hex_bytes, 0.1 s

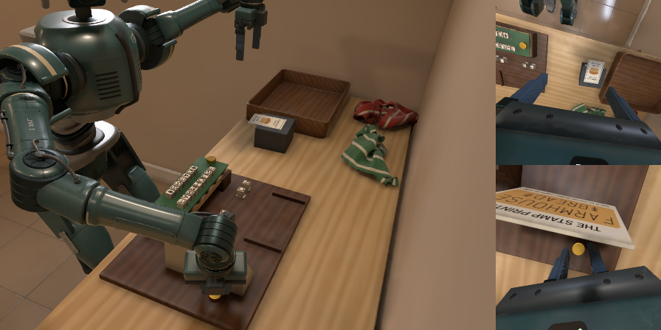R -26 666 550, -1 95 31, 100 0 4, 34. L 23 380 1169, 0 100 0, 38 0 92, 110. Base. Camera 715, 3 55 83, 100 -6 0

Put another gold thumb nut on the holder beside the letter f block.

7F0802831800800800B03800800800800800800000800800800
